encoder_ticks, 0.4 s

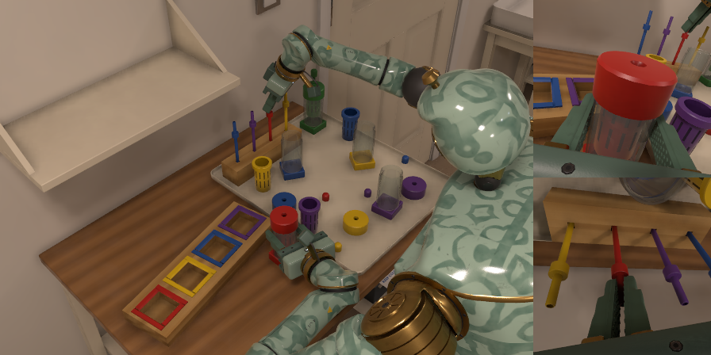R joints 91 30 -63 58 -143 95 162, 724 -266 164, 42 10 -90, -22 97 0, 7. L joints 56 30 -92 124 -12 -86 -70, 480 4 84, 92 -38 -13, -38 -92 0, 54. Torso joints 265. Base. Camera -66 707 1017, 48 -58 -66, -79 -61 -4
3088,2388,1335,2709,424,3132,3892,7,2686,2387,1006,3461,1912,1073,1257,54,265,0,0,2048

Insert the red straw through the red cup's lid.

3146,2381,1323,2688,430,3181,3863,0,2687,2387,1006,3460,1914,1075,1257,44,264,0,0,2048
